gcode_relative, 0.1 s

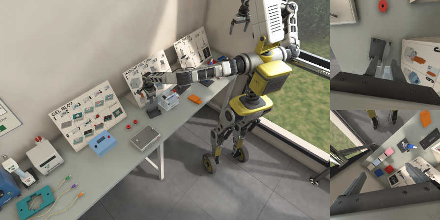R 397 -68 436, 0 0 -100, 0 100 0, 110. L 243 670 123, 0 0 -100, 98 17 0, 36. Base. Camera -739 905 1163, 62 -22 -75, -34 -94 0

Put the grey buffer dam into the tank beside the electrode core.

T2 G91 G1 X0.6 Y0.6 Z-7.9 A0.1 B0.5 C-0.5 S36.1
